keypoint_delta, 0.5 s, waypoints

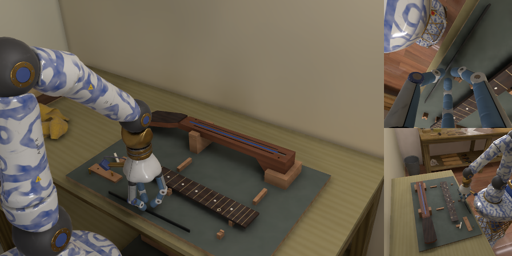R -148 735 832, 1 100 0, 58 0 82, 14, tips 0 -15 146, 13 7 147, -13 7 147. Base. Camera 777, -2 53 85, 100 5 0

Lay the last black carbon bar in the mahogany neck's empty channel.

R500517498501500505496500498t500500500i500500500m501500499 B500500500
